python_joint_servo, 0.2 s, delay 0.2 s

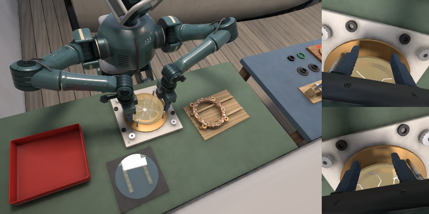R joints 121 39 -109 119 -67 79 165, 364 -121 906, -1 2 -100, -100 0 1, 60. L joints 127 24 -115 114 -61 69 167, 364 57 905, 0 -3 -100, 100 -1 0, 60. Torso joints 257. Base. Camera 785 -230 1652, -45 30 -84, 39 91 11
right.servo_j([2.115, 0.675, -1.900, 2.085, -1.173, 1.375, 2.874])
right.gripper.move(0.060)
left.servo_j([2.221, 0.422, -2.002, 1.994, -1.056, 1.212, 2.918])
left.gripper.move(0.060)
torso.move(0.257)
base.move(0.000, 0.000, 0.000)

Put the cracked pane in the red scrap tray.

right.servo_j([2.142, 0.659, -1.861, 2.059, -1.120, 1.395, 2.873])
left.servo_j([2.246, 0.416, -1.959, 1.966, -1.007, 1.237, 2.909])
